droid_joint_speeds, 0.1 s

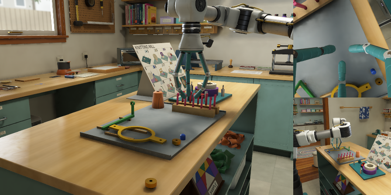R joints 107 39 -91 101 -80 95 130, 497 -95 112, 0 0 -100, -39 92 0, 30, tips 0 -22 200, 18 11 200, -19 11 200. Torso joints 280. Camera 278 780 311, 39 -89 -23, -92 -40 -1

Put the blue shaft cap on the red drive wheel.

[0.11, -0.60, -0.09, -0.17, 0.07, -0.11, 0.60, 0.83, 0.000, 0.000, 0.000, 0.000, 0.000, 0.000, 0.000, 0.000, 0.000, -0.022]
